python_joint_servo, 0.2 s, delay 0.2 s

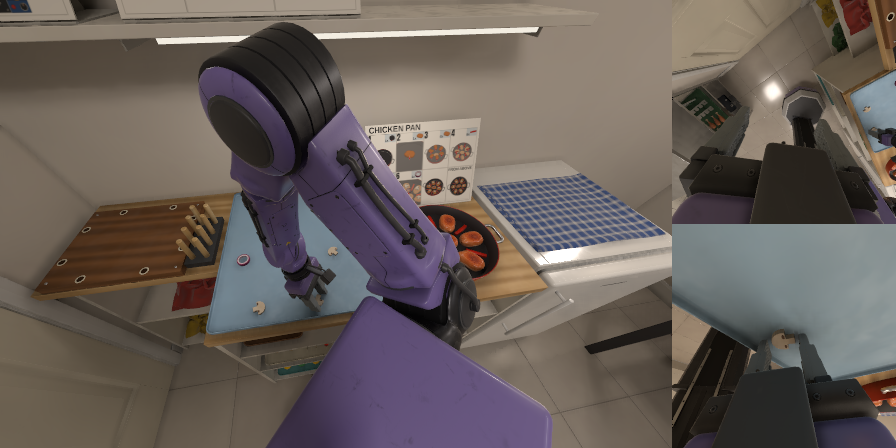R joints 147 -10 1 135 22 -38 -15, 280 -238 22, -35 -5 -94, 31 -95 -6, 41. L joints 151 44 50 78 -2 -135 75, 492 320 405, 0 0 -100, 0 -100 0, 94. Torso joints 748. Base. Head -54 49. Camera 96 -63 611, 39 -54 -75, -81 -58 0
right.servo_j([2.563, -0.174, 0.018, 2.348, 0.387, -0.669, -0.268])
right.gripper.move(0.041)
left.servo_j([2.640, 0.761, 0.872, 1.360, -0.028, -2.360, 1.310])
left.gripper.move(0.094)
torso.move(0.748)
base.move(0.000, 0.000, 0.000)
head.move(-0.948, 0.849)

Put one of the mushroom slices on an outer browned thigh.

right.servo_j([2.586, -0.174, 0.020, 2.355, 0.390, -0.689, -0.260])
right.gripper.move(0.027)
left.servo_j([2.641, 0.761, 0.871, 1.362, -0.028, -2.360, 1.310])
